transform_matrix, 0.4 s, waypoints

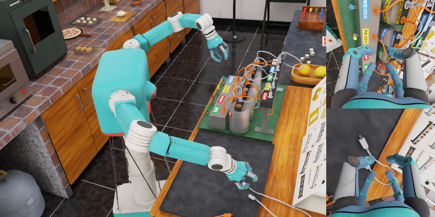R 529 -551 97, 60 17 -78, 71 -56 42, 35, tips 0 -24 123, 24 0 123, 0 25 123, -24 0 123. L 534 130 282, 41 -22 -88, 83 48 27, 35, tips 0 25 123, 24 0 123, 0 -24 123, -25 0 123. Base. Camera 290 -1438 1138, -6 80 -59, 99 -1 -11
right matrix: 0.369 0.709 0.600 0.529 0.810 -0.563 0.166 -0.551 0.456 0.425 -0.782 0.097; gripper: 0.035; thumb: 0.000 -0.024 0.123; index: 0.024 0.000 0.123; middle: 0.000 0.025 0.123; ring: -0.024 0.000 0.123
left matrix: -0.366 0.834 0.413 0.534 0.850 0.480 -0.217 0.130 -0.379 0.272 -0.884 0.282; gripper: 0.035; thumb: 0.000 0.025 0.123; index: 0.024 0.000 0.123; middle: 0.000 -0.024 0.123; ring: -0.025 0.000 0.123
base: 0.000 0.000 0.000

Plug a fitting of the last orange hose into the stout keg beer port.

right matrix: 0.369 0.710 0.599 0.528 0.810 -0.562 0.168 -0.552 0.456 0.423 -0.783 0.097; middle: 0.000 0.025 0.124
left matrix: -0.364 0.833 0.417 0.536 0.853 0.478 -0.211 0.129 -0.375 0.279 -0.884 0.282; gripper: 0.036; thumb: 0.000 0.024 0.123
base: 0.004 0.008 -0.191
